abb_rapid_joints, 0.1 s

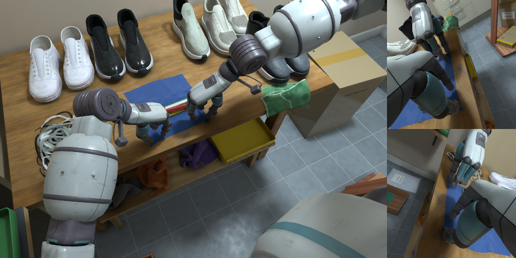R joints 117 49 -109 121 66 -34 15, 595 -30 791, 2 4 -100, 41 91 5, 14, tips 21 34 153, 23 83 155, 9 55 93. L joints 64 43 -36 110 84 -81 -46, 619 135 791, -1 -4 -100, 0 100 -4, 14, tips 21 -34 153, 23 -82 155, 8 -55 93. Torso joints 380. Base. Camera 196 320 1495, 44 -35 -83, -60 -80 1
T_ROB_R: MoveAbsJ [117.3,48.8,-109.1,121.2,65.8,-33.8,15.4], vmax, fine, tool0;
T_ROB_R: g_MoveTo 14.2;
T_ROB_R: Set_thumb [21.5,34.0,152.9];
T_ROB_R: Set_index [22.8,82.7,154.9];
T_ROB_R: Set_middle [8.8,54.5,92.8];
T_ROB_L: MoveAbsJ [64.3,43.2,-36.2,109.9,84.3,-80.5,-46.0], vmax, fine, tool0;
T_ROB_L: g_MoveTo 13.9;
T_ROB_L: Set_thumb [21.4,-33.9,153.1];
T_ROB_L: Set_index [23.2,-81.6,154.6];
T_ROB_L: Set_middle [8.4,-54.7,93.1];
Set_torso [380.2];
Set_base [0.0,0.0,0.0];

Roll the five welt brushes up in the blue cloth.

T_ROB_R: MoveAbsJ [116.8,48.5,-109.6,120.8,64.7,-33.2,15.9], vmax, fine, tool0;
T_ROB_R: g_MoveTo 14.0;
T_ROB_R: Set_thumb [21.6,33.7,152.9];
T_ROB_R: Set_index [23.2,82.0,154.3];
T_ROB_R: Set_middle [8.6,54.1,92.9];
T_ROB_L: MoveAbsJ [63.7,43.1,-36.4,109.6,83.9,-80.0,-46.5], vmax, fine, tool0;
T_ROB_L: Set_thumb [21.6,-33.0,153.5];
T_ROB_L: Set_index [23.1,-82.1,154.7];
T_ROB_L: Set_middle [8.3,-54.7,92.3];
